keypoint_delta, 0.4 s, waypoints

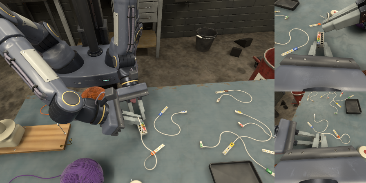R -20 452 294, 77 60 20, 25 1 -97, 5. L -17 504 335, 22 60 -77, -96 0 -28, 24. Camera 1395, -3 73 68, 100 4 0

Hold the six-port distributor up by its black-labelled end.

R499528501502500493499500502 L499514500517499505471499491
